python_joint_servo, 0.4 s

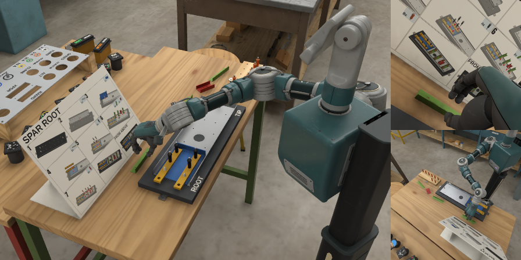R joints 77 -10 -90 79 36 -67 66, 513 316 49, 12 8 -99, 84 53 14, 22, tips 15 28 125, 23 65 126, 7 65 126, -10 40 66, -21 39 60. Torso joints 693. Base. Camera -437 768 1013, 63 -44 -64, -58 -82 0
arm.servo_j([1.337, -0.173, -1.575, 1.379, 0.637, -1.166, 1.147])
arm.gripper.move(0.022)
arm.move_thumb(0.015, 0.028, 0.125)
arm.move_index(0.023, 0.065, 0.126)
arm.move_middle(0.007, 0.065, 0.126)
arm.move_ring(-0.010, 0.040, 0.066)
arm.move_little(-0.021, 0.039, 0.060)
torso.move(0.693)
base.move(0.000, 0.000, 0.000)

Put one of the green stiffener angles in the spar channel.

arm.servo_j([1.294, -0.176, -1.600, 1.355, 0.596, -1.134, 1.156])
arm.gripper.move(0.003)
arm.move_thumb(0.015, 0.037, 0.125)
arm.move_index(0.023, 0.054, 0.126)
arm.move_middle(0.006, 0.054, 0.126)
